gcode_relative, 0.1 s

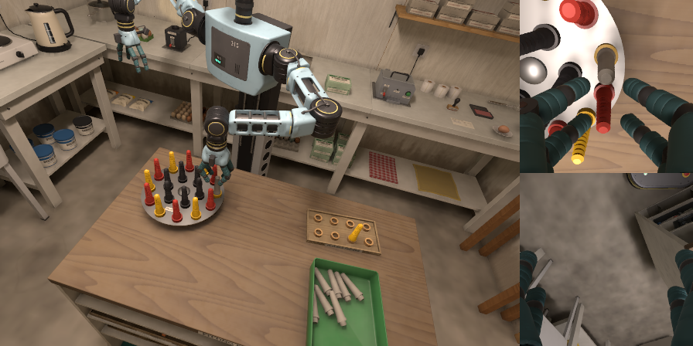R 310 -359 267, 0 0 -100, 0 100 0, 112, tips 19 -66 131, 19 66 131, -19 66 131, -19 -66 131. L 432 269 149, 0 0 -100, -47 88 0, 26, tips 18 21 131, 19 -21 131, -19 -21 131, -19 21 131. Base. Camera 892 738 829, -60 -39 -70, -64 76 13

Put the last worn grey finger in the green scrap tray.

T2 G91 G1 X-0.4 Y-0.1 Z-6.8 A0.0 B0.0 C0.0 S17.7
T2 M100 (thumb) 0.0 -6.0 0.0
T2 M100 (index) 0.0 6.2 0.0
T2 M100 (middle) 0.0 5.1 0.1
T2 M100 (ring) 0.0 -6.4 -0.1
